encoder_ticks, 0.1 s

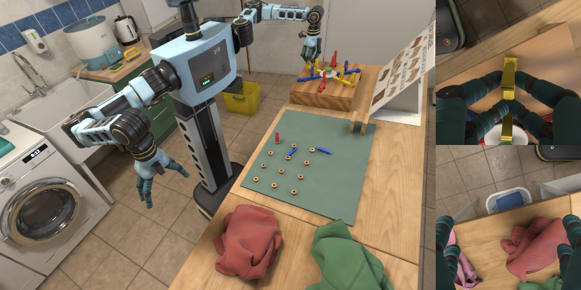R joints -51 85 69 114 -86 107 110, 360 -442 257, 0 0 -100, 0 100 0, 112, tips 19 -66 131, 19 66 131, -19 66 131, -19 -66 131. L joints 89 126 -96 108 -90 86 60, 203 586 139, -3 -3 -100, 20 98 -3, 5, tips 18 10 129, 19 -10 130, -19 -4 130, -19 5 130. Torso joints 725. Base. Camera 840 -543 776, -62 40 -68, 68 71 -19
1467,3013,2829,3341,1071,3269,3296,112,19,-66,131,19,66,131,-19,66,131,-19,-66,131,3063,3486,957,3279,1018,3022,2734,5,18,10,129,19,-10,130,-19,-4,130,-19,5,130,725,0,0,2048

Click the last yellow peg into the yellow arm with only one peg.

1468,3015,2830,3341,1072,3270,3298,112,19,-66,131,19,66,131,-19,66,131,-19,-66,131,3064,3488,955,3279,1022,3018,2730,0,19,-15,113,19,29,100,-19,33,98,-19,-32,98,724,0,0,2048
